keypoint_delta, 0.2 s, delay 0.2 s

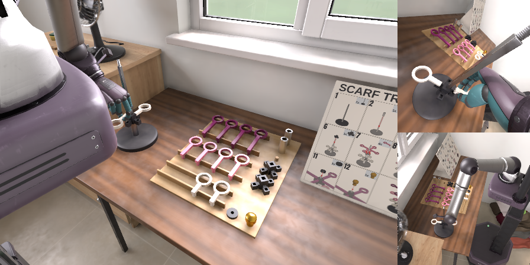R -264 437 669, 0 100 3, 90 1 -43, 7, tips 15 35 124, 24 57 125, 6 58 125, -10 42 56, -22 42 51. Base. Camera 563, -2 61 79, 100 3 0

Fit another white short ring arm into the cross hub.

R501502501506501500493501506t501514496i498493497m500493497r500500500l501500500 B500500500
